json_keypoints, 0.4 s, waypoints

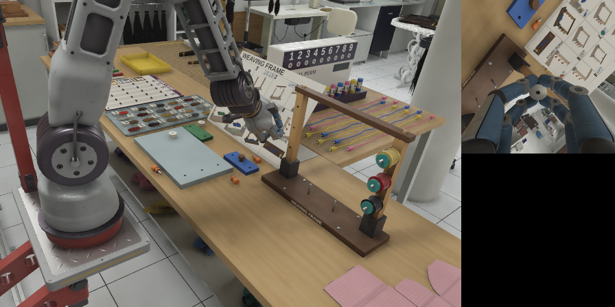R 782 -29 195, 75 17 -64, 37 69 62, 0, tips 19 -7 145, 18 8 145, -18 8 145, -18 -8 145. Base. Camera 119 -678 648, 54 67 -51, 81 -59 8
{"arm": {"points": [692.9, -49.3, 272.3, 778.7, -35.8, 188.9, 786.2, -21.9, 201.2], "thumb": [18.9, -7.4, 145.3], "index": [18.4, 8.2, 145.3], "middle": [-18.4, 8.1, 145.2], "ring": [-18.4, -8.5, 145.1]}, "base": [0.0, 0.0, 0.000]}

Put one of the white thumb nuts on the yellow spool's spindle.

{"arm": {"points": [692.2, -114.4, 274.4, 792.8, -105.3, 208.9, 793.6, -86.5, 215.8], "thumb": [17.9, -7.3, 145.5], "index": [18.4, 8.4, 144.6], "middle": [-18.4, 9.6, 146.0], "ring": [-18.4, -9.3, 145.2]}, "base": [0.0, 0.2, 0.000]}
